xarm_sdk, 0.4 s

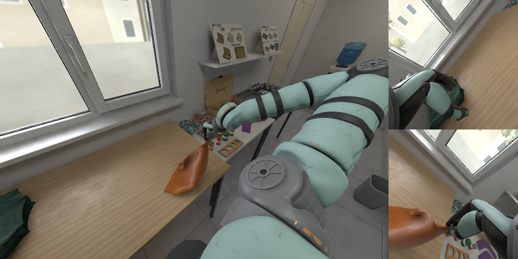R 322 -422 1143, 4 -1 -100, 95 -31 4, 0, tips 9 31 104, 16 42 105, 3 38 103. L 430 269 1177, 0 0 -100, -98 20 0, 50, tips 13 -8 104, 18 -71 105, 4 -71 106. Base. Head -46 37. Camera 59 -62 1538, 55 -57 -61, -72 -70 1
right.set_servo_cartesian([322.0, -421.6, 1142.5, 177.9, 0.0, 72.0])
right.set_gripper_position(0)
right.move_thumb(8.6, 30.8, 104.5)
right.move_index(15.9, 42.3, 105.3)
right.move_middle(3.1, 37.7, 102.7)
left.set_servo_cartesian([429.6, 269.3, 1176.9, 180.0, 0.1, -101.8])
left.set_gripper_position(529)
left.move_thumb(12.7, -7.9, 104.3)
left.move_index(17.6, -70.6, 105.2)
left.move_middle(3.6, -70.7, 105.6)
base.move(0.0, 0.0, 0.0)
head.move(-45.7, 37.3)

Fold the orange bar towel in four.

right.set_servo_cartesian([321.4, -421.8, 1142.7, 178.0, 0.1, 72.0])
right.set_gripper_position(4)
right.move_thumb(15.1, 49.4, 96.9)
right.move_index(16.5, 28.3, 99.0)
right.move_middle(3.4, 36.0, 101.9)
left.set_servo_cartesian([429.0, 269.1, 1177.2, 179.9, 0.1, -101.8])
left.set_gripper_position(526)
left.move_thumb(12.7, -8.1, 104.2)
left.move_index(17.6, -70.5, 105.0)
left.move_middle(3.7, -70.7, 105.6)
base.move(-5.3, 1.0, -4.9)
